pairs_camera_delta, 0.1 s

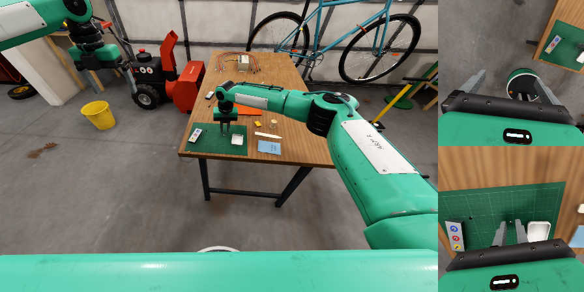R 30 -84 790, 0 66 75, 100 -1 1, 20. L -338 -185 504, 0 66 75, 100 -1 1, 110. Camera 572, 0 -66 -75

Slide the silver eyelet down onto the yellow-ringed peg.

R: position x=+0 y=+11 z=+11 | L: position x=+0 y=+0 z=+0 rotation rx=+0.0 ry=+0.0 rz=+0.0
